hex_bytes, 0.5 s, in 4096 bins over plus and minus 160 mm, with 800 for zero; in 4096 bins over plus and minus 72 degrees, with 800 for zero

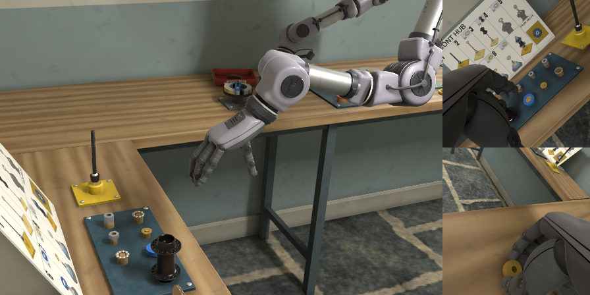R 214 725 1913, 0 100 0, -57 1 -82, 21, tips 15 28 124, 22 65 125, 5 65 126, -11 40 63, -27 37 56. L 32 564 1078, 0 100 0, 98 0 22, 96, tips 15 12 123, 26 -105 124, 5 -106 125, -16 -106 122, -40 -102 103. Base. Camera 1524, 2 43 90, 100 -5 0

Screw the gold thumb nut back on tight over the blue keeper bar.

7AC8305398017FE787EEB7FE80E7FC8017E77F58007F38017FF8017D27FF8077DC800800800800800800000800800800800800800800800800800800800800800800800800800
